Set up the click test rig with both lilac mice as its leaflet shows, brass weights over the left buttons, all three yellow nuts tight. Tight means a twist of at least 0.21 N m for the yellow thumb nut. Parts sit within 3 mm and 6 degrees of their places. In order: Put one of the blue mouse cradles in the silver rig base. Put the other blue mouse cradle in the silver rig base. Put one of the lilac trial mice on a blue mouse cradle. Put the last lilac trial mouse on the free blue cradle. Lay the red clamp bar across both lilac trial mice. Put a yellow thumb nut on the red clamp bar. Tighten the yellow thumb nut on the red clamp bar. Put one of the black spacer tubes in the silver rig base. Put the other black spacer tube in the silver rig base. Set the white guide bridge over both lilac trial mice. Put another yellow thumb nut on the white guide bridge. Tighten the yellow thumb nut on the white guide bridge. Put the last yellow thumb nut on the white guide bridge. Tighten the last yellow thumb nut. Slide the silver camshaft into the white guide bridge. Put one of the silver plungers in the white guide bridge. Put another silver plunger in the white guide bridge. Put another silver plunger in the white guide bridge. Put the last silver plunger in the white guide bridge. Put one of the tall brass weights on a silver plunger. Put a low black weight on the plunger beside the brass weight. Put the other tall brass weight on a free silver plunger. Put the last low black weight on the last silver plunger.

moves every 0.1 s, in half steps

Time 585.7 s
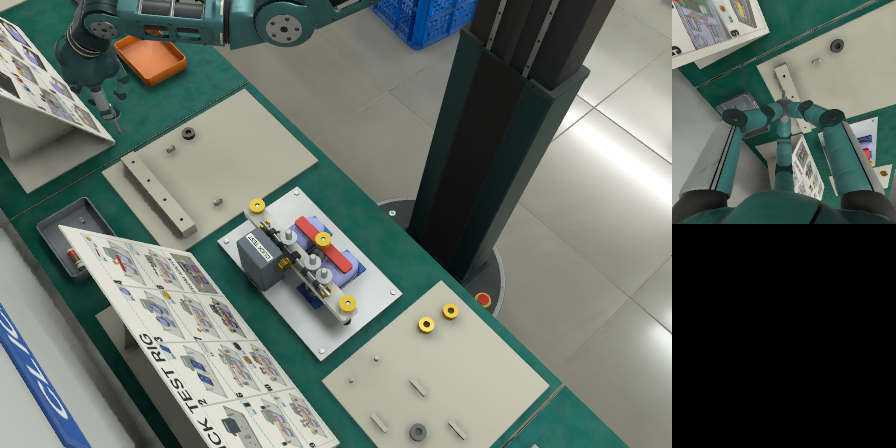C560 R400715431500600500598500479006t500489652i510506652m490506652e483655428

hold
R516500491
R533500480500502500500
R551502470498504501500
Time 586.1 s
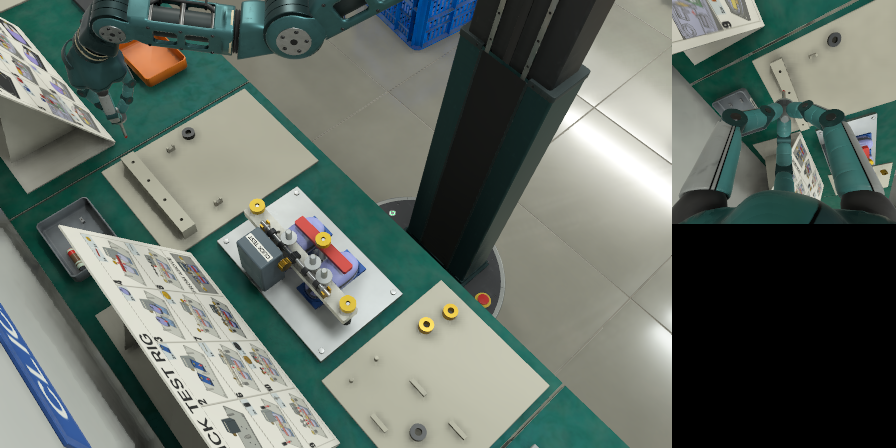C560 R404715428500600500598500478006t500489652i510506652m490506652e486660427

R564502464498508501500
R578504456500510500500
R582502452500510500500
R585502449498512501500
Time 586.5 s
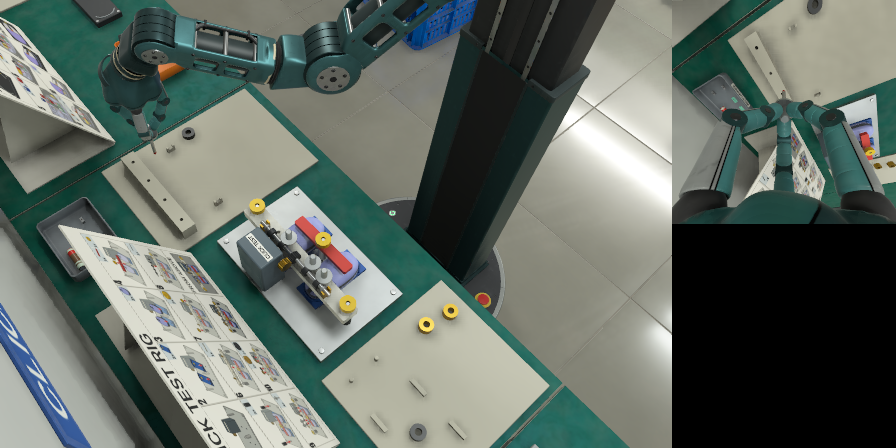C560 R421716418498600499596502471006t500489652i510506652m490506652e500675422

R588504449498514501500
R588504449500514500500
R587504451500514500500
R585504449500514500500
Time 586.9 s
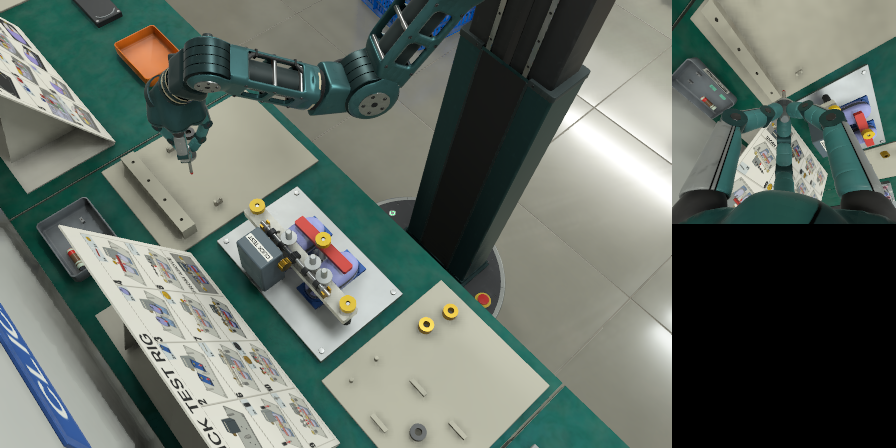C560 R440716407496600499592504461006t500489652i510506652m490506652e515684418

R585504449500514500500
R585504449500514500500
R587504451498514501500
R587506451498512501500
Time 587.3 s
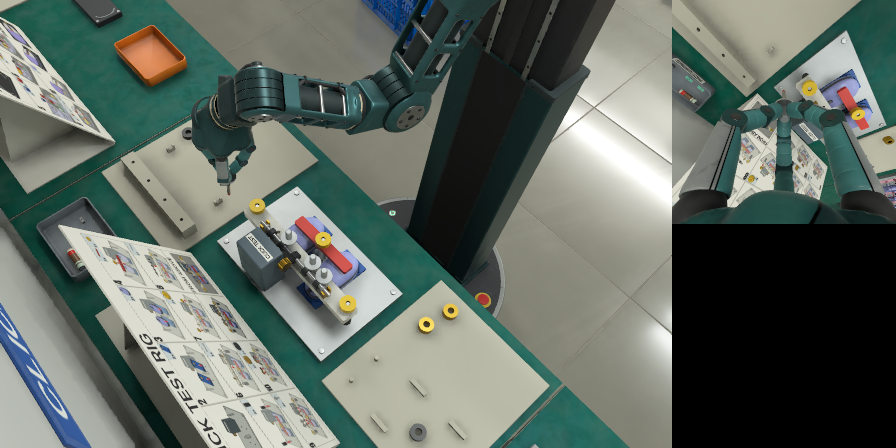C560 R459717396493600499587505452006t500489652i510506652m490506652e529690416

R585508449500512500500
R584514450500512500500
R576522454500510500500
R557530465
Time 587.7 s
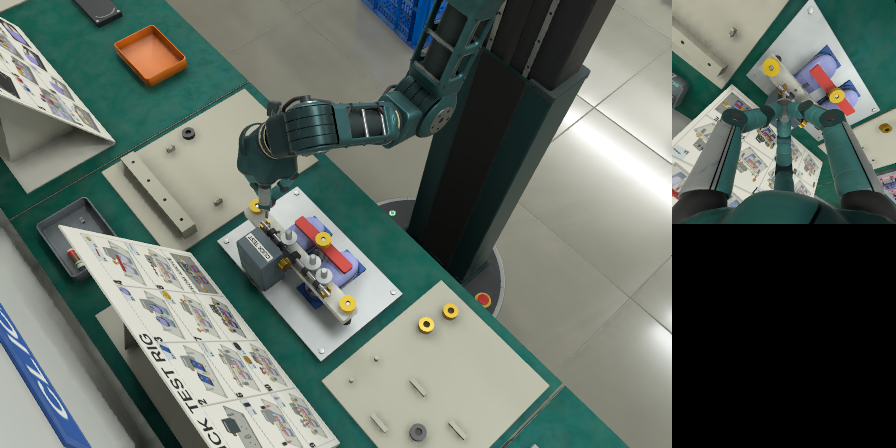C560 R476721386492600500583507445006t500489652i510506652m490506652e539692416

R536534478499502498500
R519530489499502498500
R507520496
R500510500
